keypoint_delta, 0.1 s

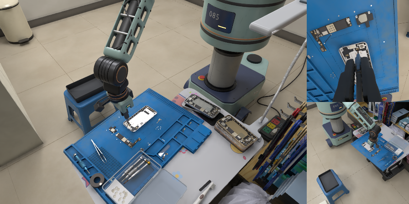R -111 601 510, 7 99 7, -68 0 74, 10. Camera 1083, -1 71 70, 100 1 0

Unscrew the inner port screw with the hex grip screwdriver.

R495500508490499491524499487
